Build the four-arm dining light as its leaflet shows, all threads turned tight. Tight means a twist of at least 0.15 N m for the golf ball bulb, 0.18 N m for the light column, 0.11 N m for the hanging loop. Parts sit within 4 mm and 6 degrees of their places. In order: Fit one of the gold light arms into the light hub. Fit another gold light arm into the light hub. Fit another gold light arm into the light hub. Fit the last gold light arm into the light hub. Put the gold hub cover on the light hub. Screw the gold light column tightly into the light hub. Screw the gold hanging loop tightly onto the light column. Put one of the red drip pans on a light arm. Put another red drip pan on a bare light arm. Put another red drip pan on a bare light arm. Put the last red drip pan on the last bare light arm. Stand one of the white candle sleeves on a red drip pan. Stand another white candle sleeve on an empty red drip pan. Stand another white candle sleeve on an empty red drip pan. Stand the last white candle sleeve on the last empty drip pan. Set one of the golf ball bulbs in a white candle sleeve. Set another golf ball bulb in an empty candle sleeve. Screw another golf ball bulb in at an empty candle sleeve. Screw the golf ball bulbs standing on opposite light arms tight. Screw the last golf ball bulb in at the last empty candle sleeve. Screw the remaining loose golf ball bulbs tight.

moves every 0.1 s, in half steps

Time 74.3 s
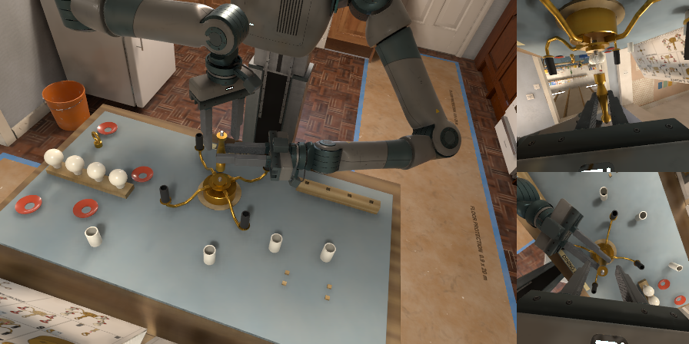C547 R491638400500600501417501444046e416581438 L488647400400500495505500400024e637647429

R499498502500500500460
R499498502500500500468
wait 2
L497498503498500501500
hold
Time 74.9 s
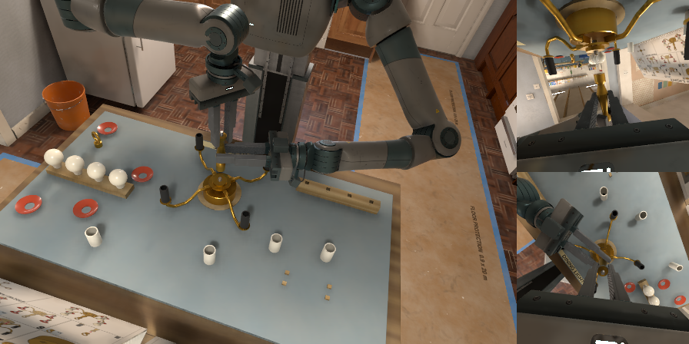C547 R491638400500600501417501444023e416581438 L488647400400500495505501400024e637648429

hold
hold
L499498504500500500520
hold
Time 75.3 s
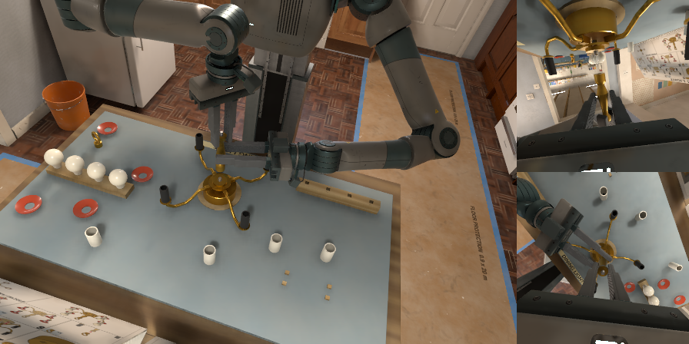C547 R491638400500600501417501444023e416580438 L488647400400500495505501400044e637648429

hold
L499498502
L507498502
L526498503
L545498505
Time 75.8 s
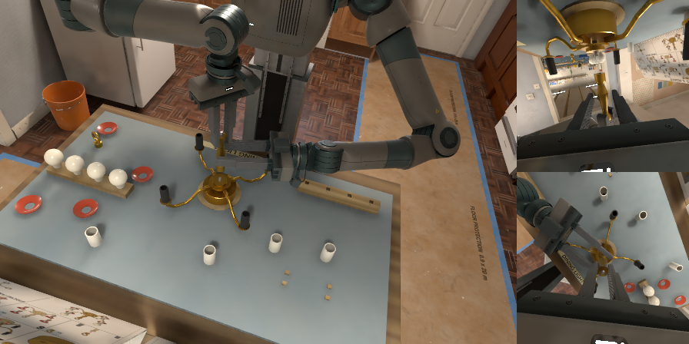C547 R491638400500600501417501444023e416581438 L490648400400500495505501400044e638648431

L561496507
L567498507
R499496502 L566498505
R500502500 L557496504498500494500
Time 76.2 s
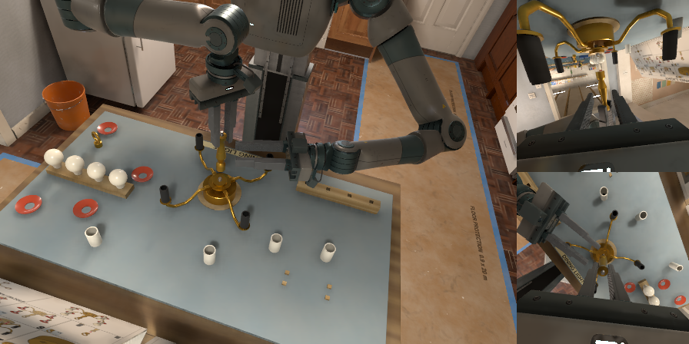C547 R492638400500600501417501444023e416581438 L501647401400500495505500400044e646649439

R502514493 L544494501500502485500
R505522490 L535494498501502475500
R507522489498500501500 L533494492500500466500e543370435
R505518490 L538492487501500460500e537364437
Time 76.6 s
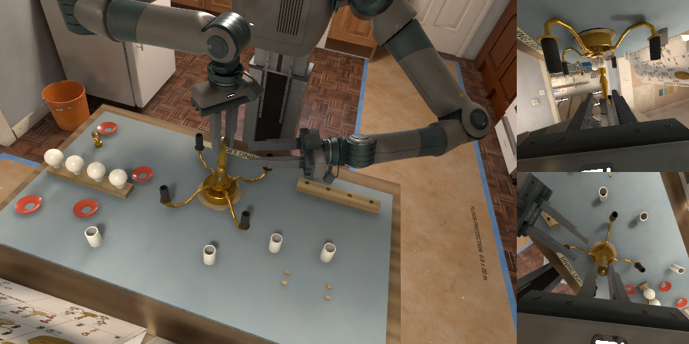C547 R492642398500600501417501444023e418583437 L509647400401513496504500400044e655633434

R503510495 L541492484501500456500
L544492480503500453500
L545494476502500451500
L552496470502500445500
